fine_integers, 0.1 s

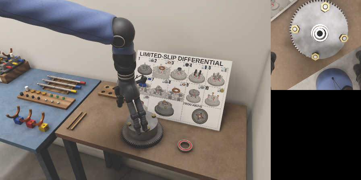R 553 -688 923, 0 0 -100, -96 -29 0, 152, tips 0 -92 177, 15 90 179, -15 90 178. Base. Camera -131 -587 1524, 81 -15 -57, -22 -97 -6
55287,-68795,92291,-25271,18648,-74,15230,0,-9162,17690,1517,8963,17855,-1517,9005,17836,0,0,0

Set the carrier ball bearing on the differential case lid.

55144,-69024,92632,-25270,18648,-77,13674,0,-7961,17689,1517,7810,17868,-1517,7847,17848,-2,-4,-3
